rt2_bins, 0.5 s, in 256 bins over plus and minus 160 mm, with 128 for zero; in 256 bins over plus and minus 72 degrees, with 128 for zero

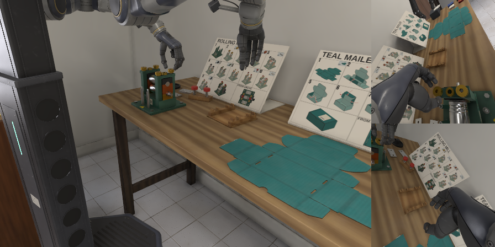R 375 -373 247, 0 0 -100, 94 35 0, 44, tips 15 17 124, 22 76 126, 4 76 126, -13 76 121, -27 78 109. L 440 -23 186, 0 0 -100, -20 98 0, 31, tips 15 -24 124, 24 -70 126, 6 -70 126, -10 -41 65, -22 -39 59. Base. Camera -405 -717 411, 74 54 -41, 59 -81 0

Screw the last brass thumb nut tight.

0 128 128 128 128 128 128 139 128 128 128 128 128 128 128 128 128 128 128 128 128 128 128 128 128 128 129 128 184 173 128 128 128 128 128 128 128 128 128 128 128 128 128 128 128 128 128 128
